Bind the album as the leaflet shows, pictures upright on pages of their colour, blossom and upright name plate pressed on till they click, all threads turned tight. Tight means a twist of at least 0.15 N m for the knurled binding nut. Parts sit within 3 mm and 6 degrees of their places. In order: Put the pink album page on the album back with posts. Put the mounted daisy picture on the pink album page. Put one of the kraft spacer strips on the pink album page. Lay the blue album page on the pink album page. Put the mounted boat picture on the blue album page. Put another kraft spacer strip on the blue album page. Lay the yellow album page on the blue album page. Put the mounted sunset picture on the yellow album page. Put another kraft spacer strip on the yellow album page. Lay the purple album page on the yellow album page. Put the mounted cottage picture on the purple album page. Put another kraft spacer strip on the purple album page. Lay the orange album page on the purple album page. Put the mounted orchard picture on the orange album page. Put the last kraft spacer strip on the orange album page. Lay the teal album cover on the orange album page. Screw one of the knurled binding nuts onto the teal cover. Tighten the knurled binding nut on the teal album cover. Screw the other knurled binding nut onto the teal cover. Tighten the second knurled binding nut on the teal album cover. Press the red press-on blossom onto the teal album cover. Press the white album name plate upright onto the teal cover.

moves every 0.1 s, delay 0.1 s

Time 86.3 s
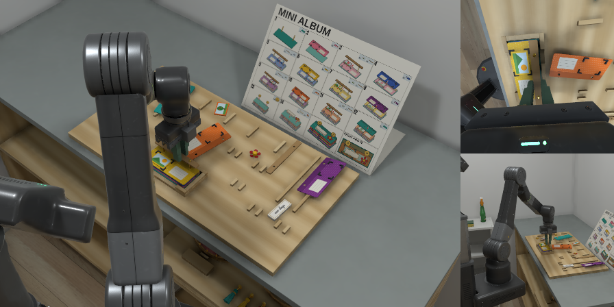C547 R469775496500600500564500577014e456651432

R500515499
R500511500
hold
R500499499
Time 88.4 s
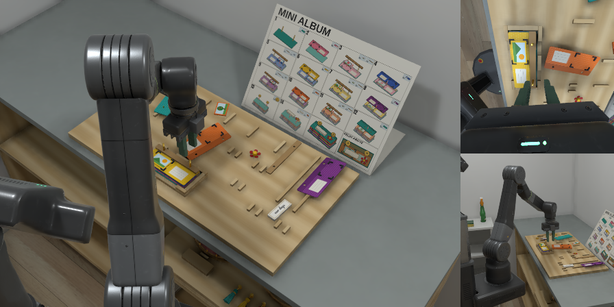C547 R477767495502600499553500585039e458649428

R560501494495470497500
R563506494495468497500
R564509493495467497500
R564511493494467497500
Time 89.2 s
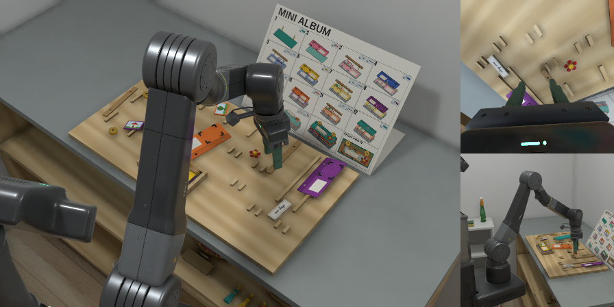C547 R530773490512599489464514592050e479656437

R561510494492469499500
R553509495493473499500
R541508496495479499500
R524505497497488499500
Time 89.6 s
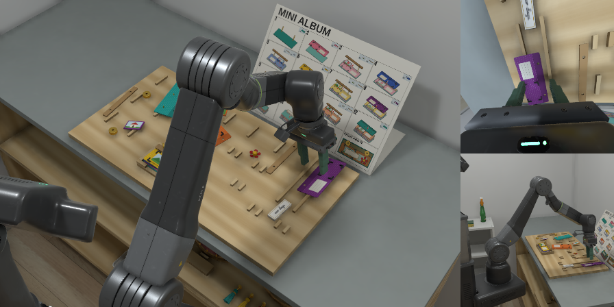C547 R556778487518597485428523565050e495665443

R510502499498494499500
R502500500
hold
hold
hold
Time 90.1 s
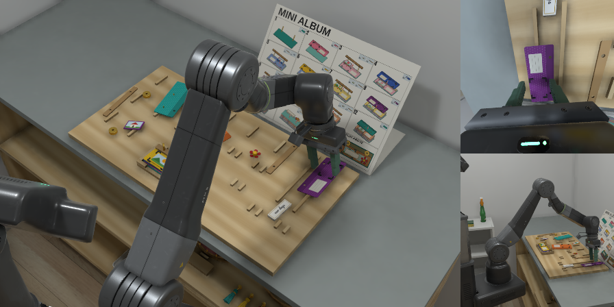C547 R559779487519597484425525561050e496666444

hold
R498499500
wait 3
R500503499
R501506498
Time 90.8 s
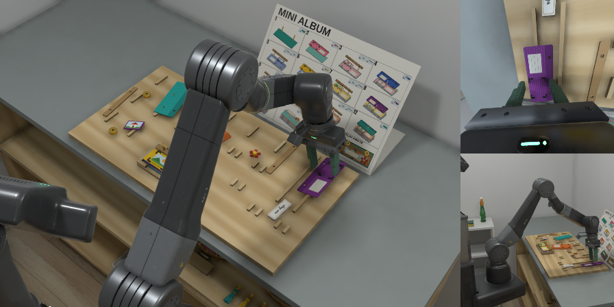C547 R558779487519597484425525561050e496666444

R501508498
R501508498
R501507498
R501505498
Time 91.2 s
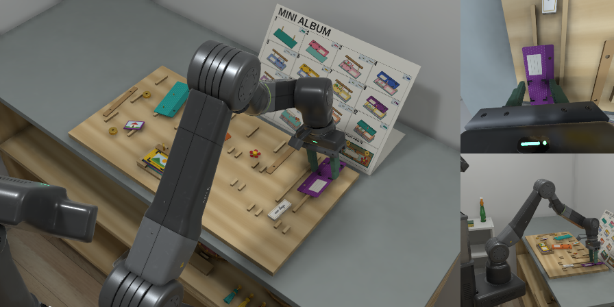C547 R559782487519597484425525561050e497667445

hold
R499500499
R499499499500500500484
hold
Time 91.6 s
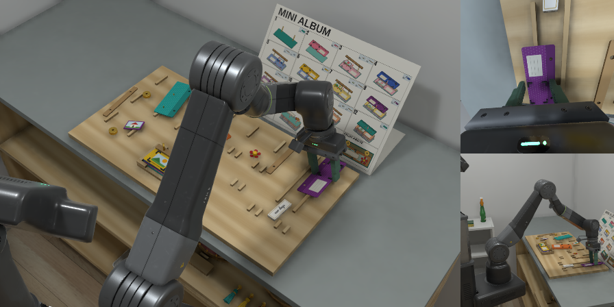C547 R559783486519597484425525561050e498668445

hold
hold
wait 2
R499494499500500500492
R496486499501501500500
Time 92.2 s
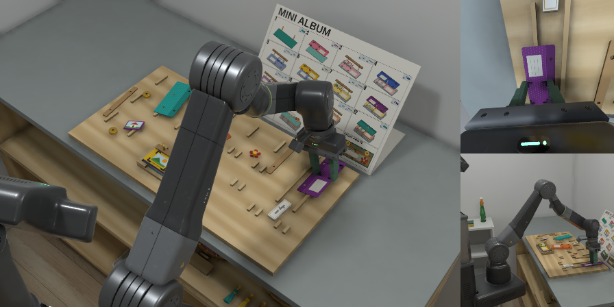C547 R559783486519597484425525561041e498668445

R487473500502506500500
R475463501503511500500
R459467502505518500500
R446478502506524500500
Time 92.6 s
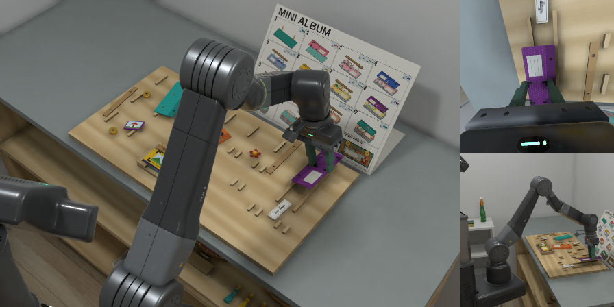C547 R554773487518597485430523568041e492662440

R438489502507528500500
R436497502507529500500
R436501503507530501500
R436501503507530502500
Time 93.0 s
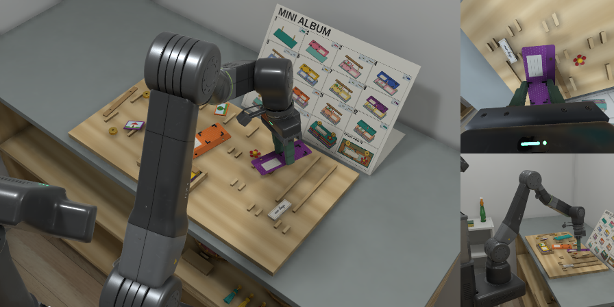C547 R526768488513599489467515593041e476653433

R435501503507530502500
R435501503506530502500
R436501503505530503500
R436501502505530503500
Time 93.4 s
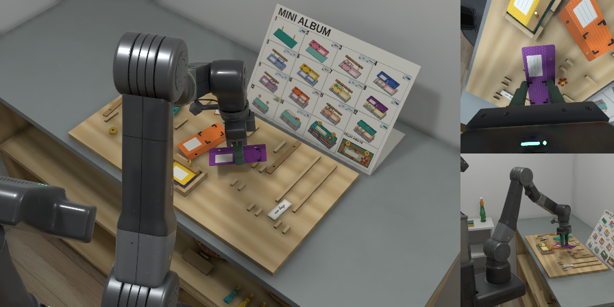C547 R499768490508600494510505599041e465649429

R436501502505530503500
R437501502505529503500
R445501503504525504500
R456501502503520503500
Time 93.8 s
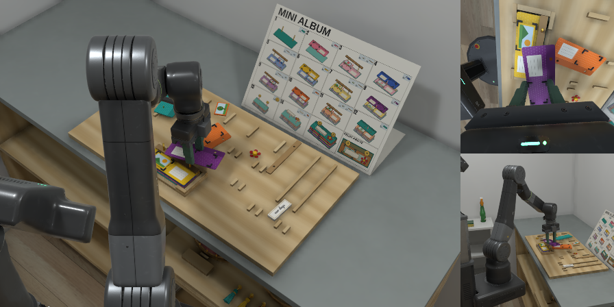C547 R475769491503600498547500588041e458648425

R473501501502513502500
R487500500501506502500
R496499500500502501500
R500499500
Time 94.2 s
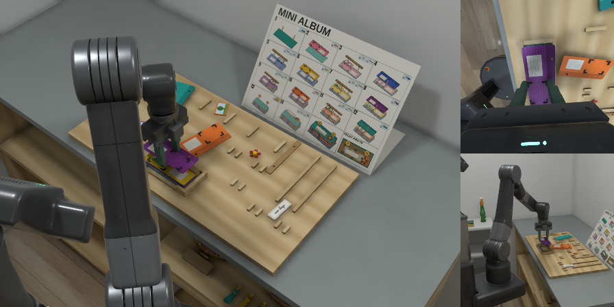C547 R462769492500600501564500577041e453647424

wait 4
R501500499
hold
hold
hold
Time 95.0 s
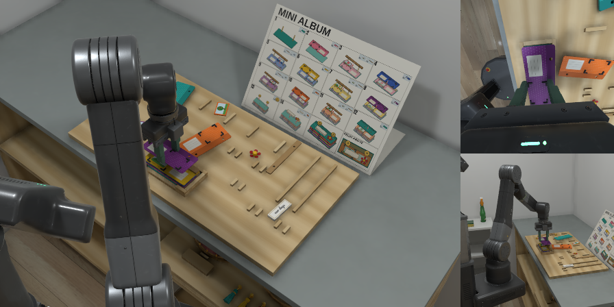C547 R462769492500600500564500577041e453647424

R501502499
R501504499
R500505499
R500505499
R500505499
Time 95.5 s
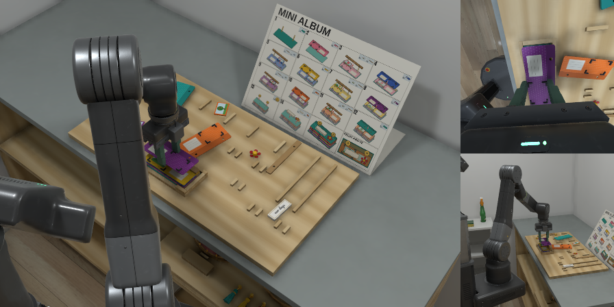C547 R462771492500600500564500577041e453648425

R501506499
R500509499
R500512499
R500512499
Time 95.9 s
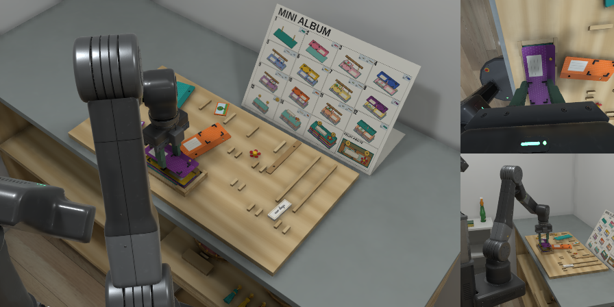C547 R462775492500600500564500577041e453649429

R500509499
R500504499
hold
hold
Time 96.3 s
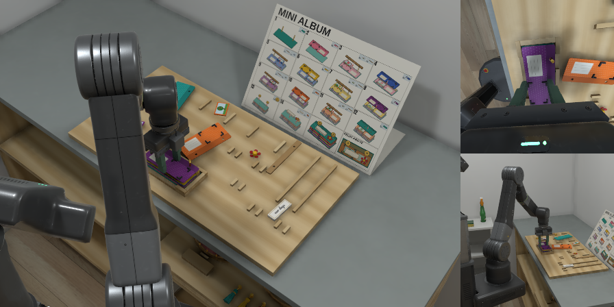C547 R462778492500600500564500577041e453650431

R501499499500500500510
R501500499500500500508
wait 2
R500499499
hold
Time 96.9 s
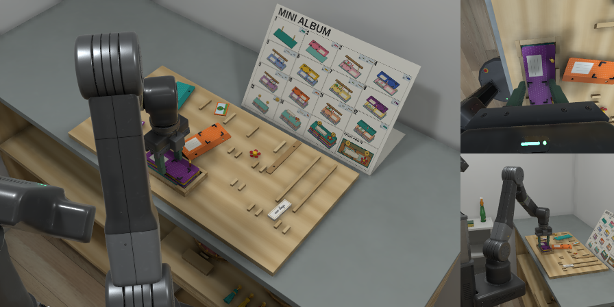C547 R462778492500600500564500577049e453650431

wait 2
R500495500
R499488501
R494477508500497499500
R488471518498495498493
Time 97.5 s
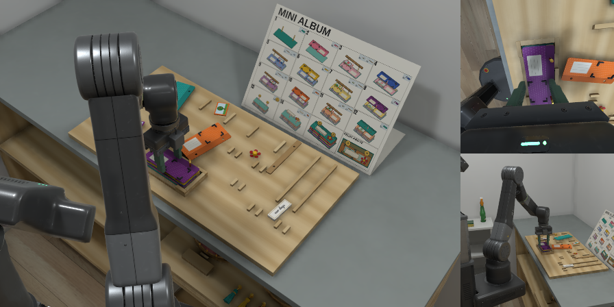C547 R462776492500600500564500577049e453650429

R479477531497492497500
R471490542496489496500
R467505548495487495500
R467515549494486495500
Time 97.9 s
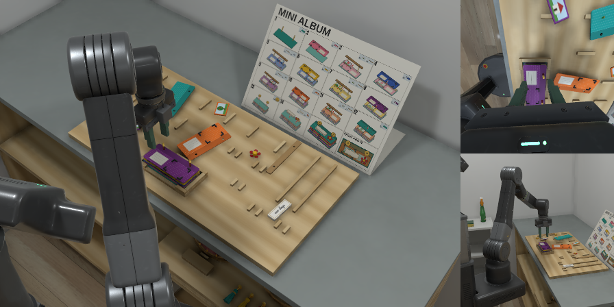C547 R452767507506600496553501585042e446655438

R467519549494486496500
R468520547495487496500
R474519538496490497500
R481516528497492498500
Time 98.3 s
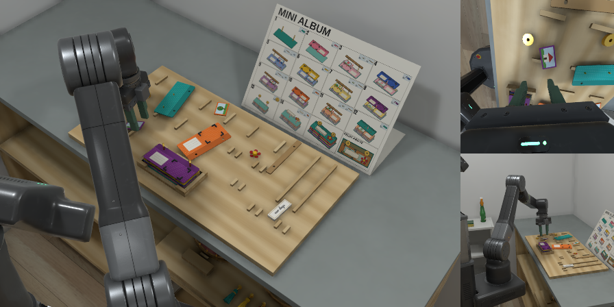C547 R440774526513599489537505593042e438668454

R490509515
R496504506500498500500
R499500501
R500500499
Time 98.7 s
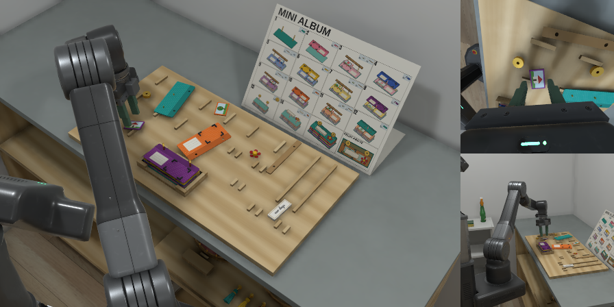C547 R434779534516598487530508595042e433677461

hold
hold
hold
hold
R501503499
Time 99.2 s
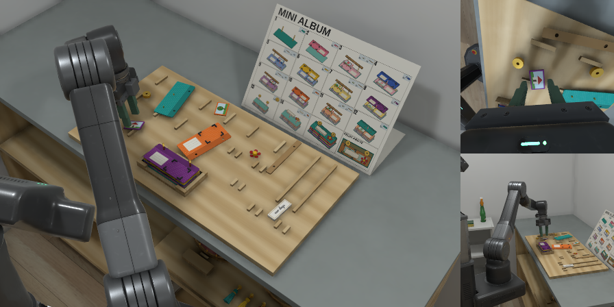C547 R434780535516598487530508595042e433677461

R502507498
R503509497
R503508498
R502507498
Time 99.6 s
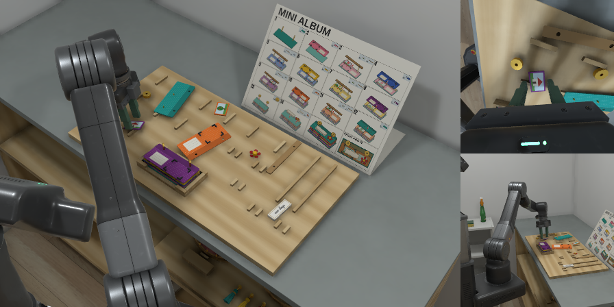C547 R435783534516598487530508595042e433678462

R501505498
hold
hold
R500499499500500500488
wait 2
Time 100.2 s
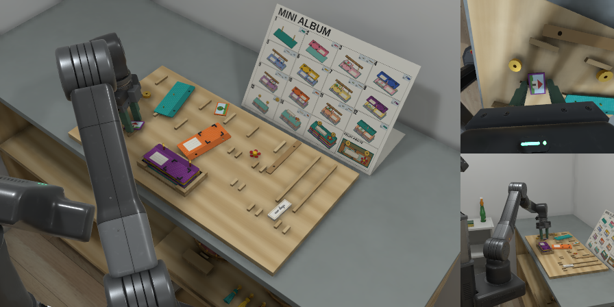C547 R435785534516598487530508595042e433679463

hold
hold
R501499499
hold
hold
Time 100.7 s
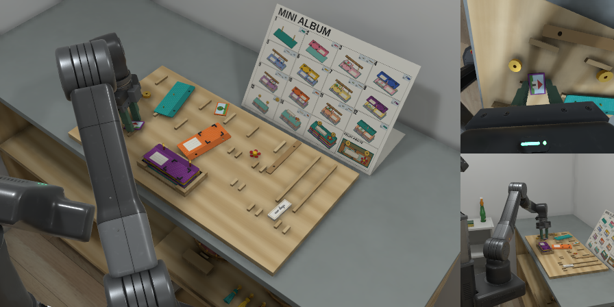C547 R435785534516598487530508595033e433679463

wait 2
R501494498500500500495
R502486497501501500500
R507472490502502500500
R514460480503504499500
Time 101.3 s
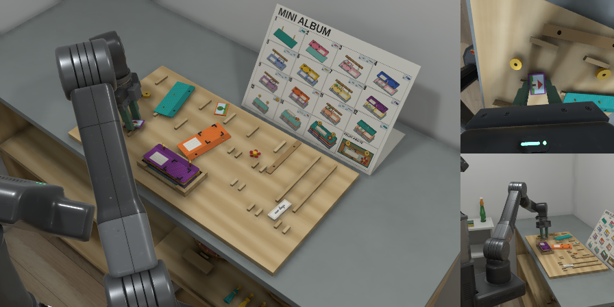C547 R435782534516598487530507595033e434677462

R523459467505507499500
R531467457506510498500
R535481451507512498500
R536492450507512499500
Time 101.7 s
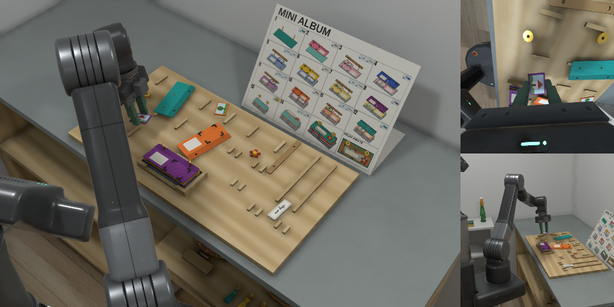C547 R446766519517598494542499591033e442658441

R536498449508512499500
R536499450508512499500
R533500454507510499500
R527501462505508499500
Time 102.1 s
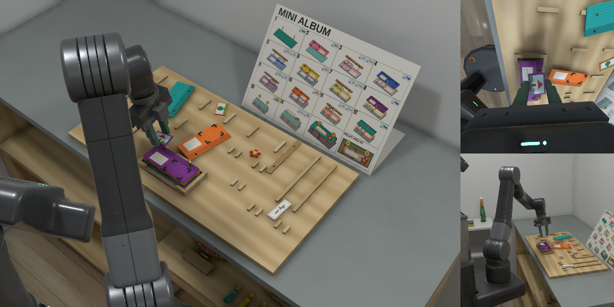C547 R461765497517598502557488581033e450647424

R517506475503506500500
R509511487502503500500
R504516495
R501519498
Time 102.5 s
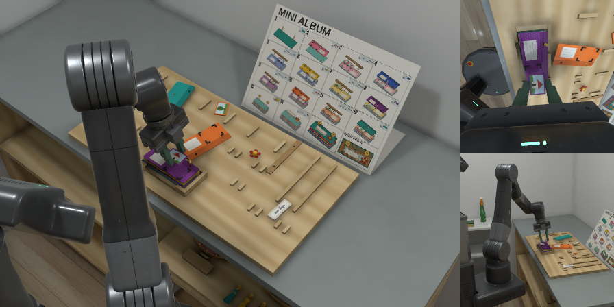C547 R467769488518598505562484576033e452646421

R500514500
R500508499
hold
hold
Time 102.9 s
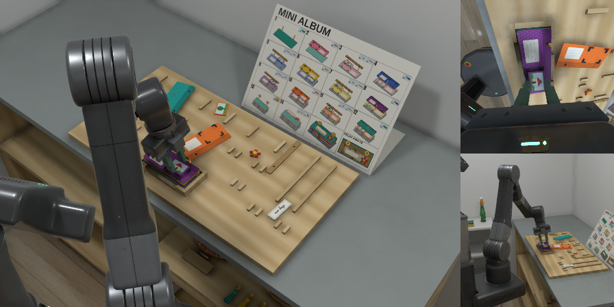C547 R468774488518598505562484576028e451647424

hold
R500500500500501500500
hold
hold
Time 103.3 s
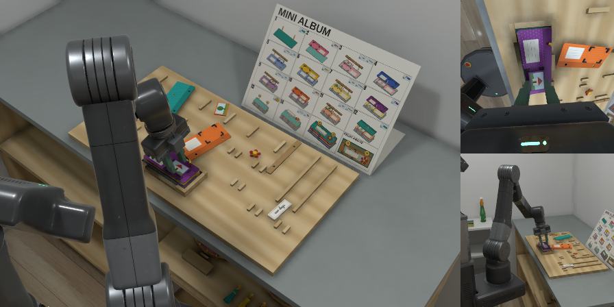C547 R467774488518598505563484576028e451648424

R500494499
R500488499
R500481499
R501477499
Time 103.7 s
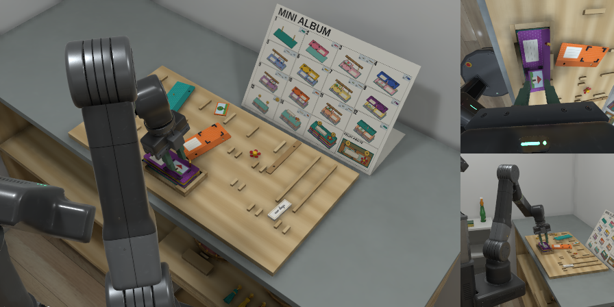C547 R467770488518598505563484576028e452646421

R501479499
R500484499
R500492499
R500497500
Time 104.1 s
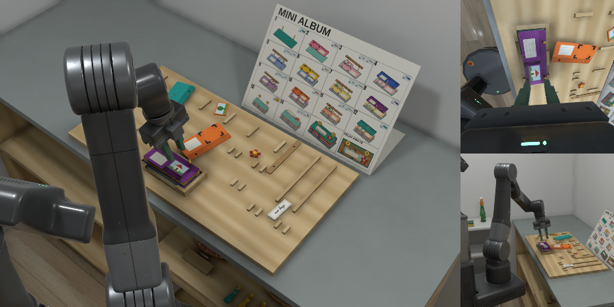C547 R467763488518598505563484576028e453644416

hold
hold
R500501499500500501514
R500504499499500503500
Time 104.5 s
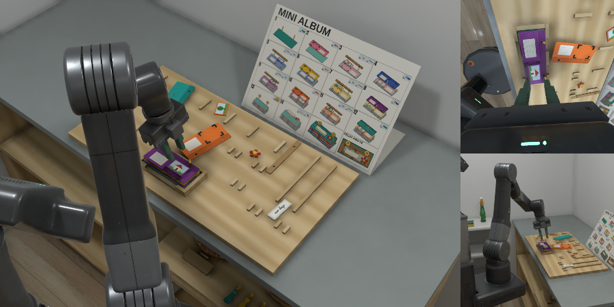C547 R467763488518598505563485576028e453644416

R501511500498500506500
R501517501498500509500
R501519501498500510500
R500518500497499510500
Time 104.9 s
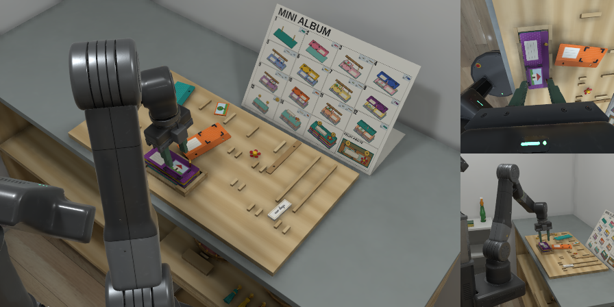C547 R468770488506600502564494576042e454646422

R500513500498499507500
R500507500499500503500
hold
hold
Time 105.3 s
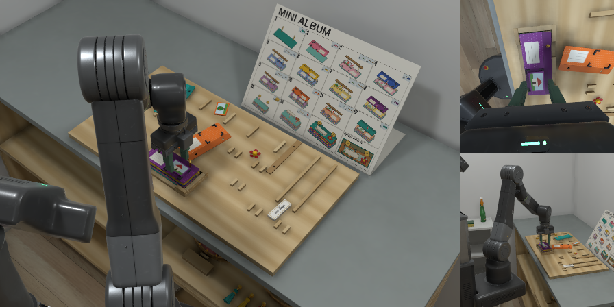C547 R467774489500600500564500577042e455648426

hold
R500502499
R501505499
R501506499
R500506499
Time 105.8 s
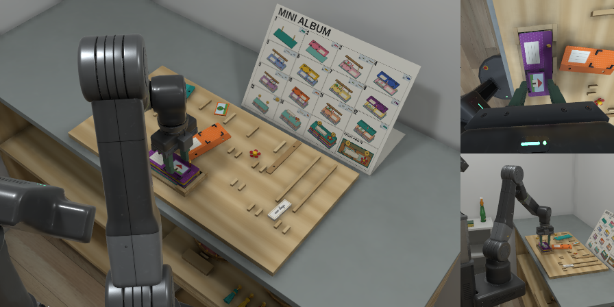C547 R468775489500600500564500577042e455649427

R500505499
R500503499
R500501499
hold
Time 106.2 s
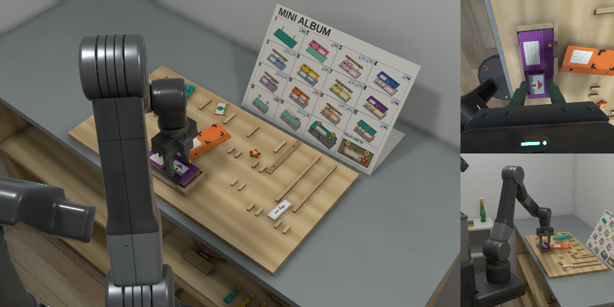C547 R467777489500600500564500577042e455649428

R500500499500500501487
hold
hold
hold
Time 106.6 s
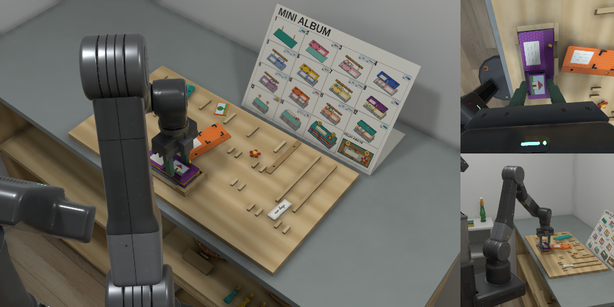C547 R467777489499600500564501577042e455649428

hold
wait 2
R500499499501500500495
hold
hold
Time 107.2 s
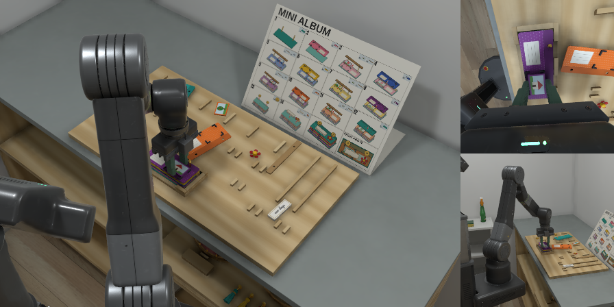C547 R467777489499600500564500577033e455649428

hold
R500498499500500499500
R500496499501500497500
R500493499502500494500
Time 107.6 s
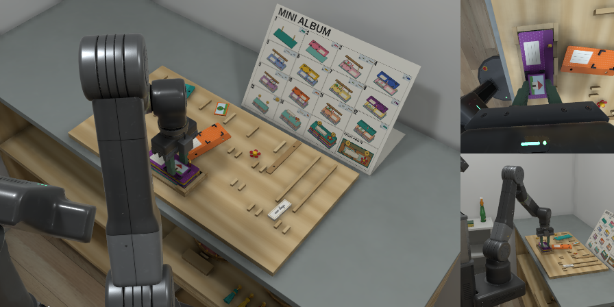C547 R467776489501600501564498577033e455649427

R500492499503500491500
R500495499503500490500
R499498499503500491500
R500499499502500494500
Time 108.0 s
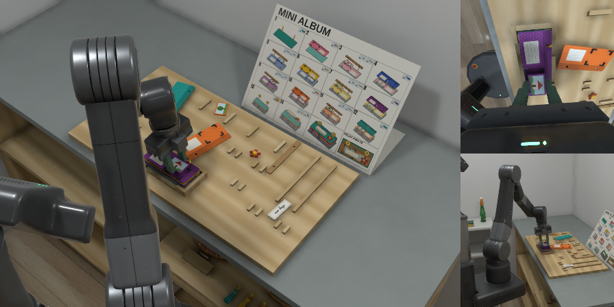C547 R467774488514599505563487576033e452648425

R500499499501500497500
hold
hold
hold
R501502499500500499500
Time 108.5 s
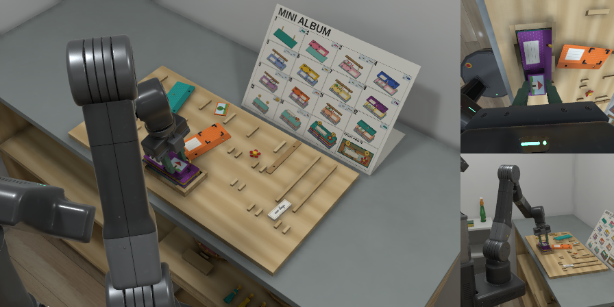C547 R467774488517598506563485576033e451648424

R501505499
R500506499
R500504500500501500500
R498502500
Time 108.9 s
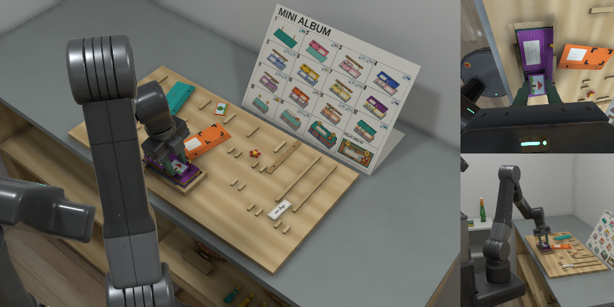C547 R467776488518598505563484576033e451648426

R497500500
R498500499503499503500
R500501499505499507500
R501502498501500509500
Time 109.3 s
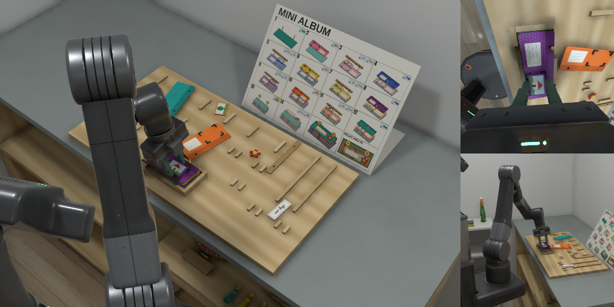C547 R466777488515599508563484576033e451648426

R501502499496500509500
R500502500493500508500
R500501499493500507500
R500501499496500504500
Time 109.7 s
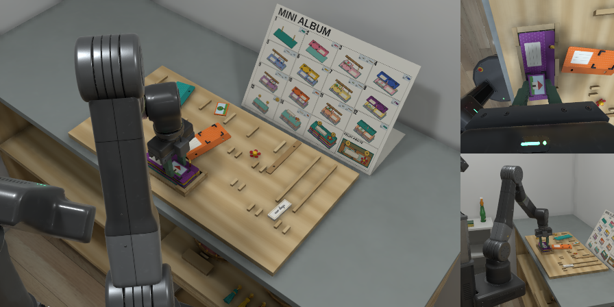C547 R466778488502600501565498576033e454649428

R501500499499500502500
hold
hold
R500500499500500500510
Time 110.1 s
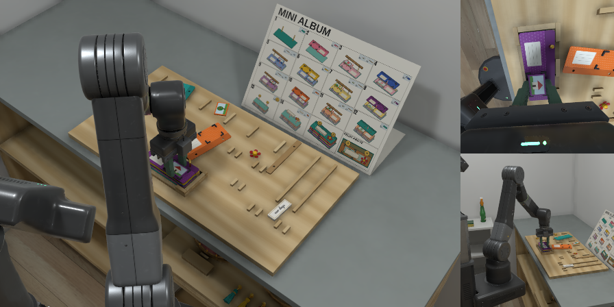C547 R467778488500600500565500576033e455649429

R500500499500500500508
hold
hold
hold
hold
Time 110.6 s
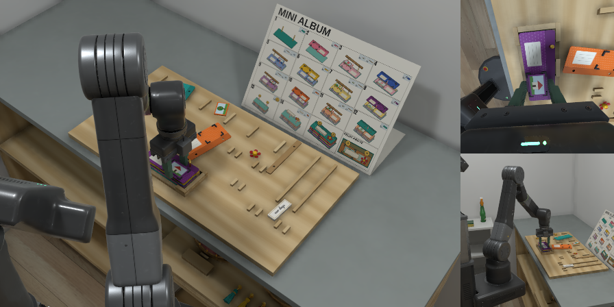C547 R467778488500600500565500576043e455649429

hold
hold
hold
hold
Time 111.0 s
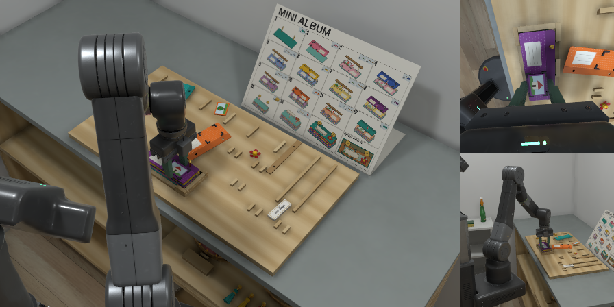C547 R467778488500600500565500576041e455649429

hold
R500495499
R500488499
R501478499
R503471500500498500482
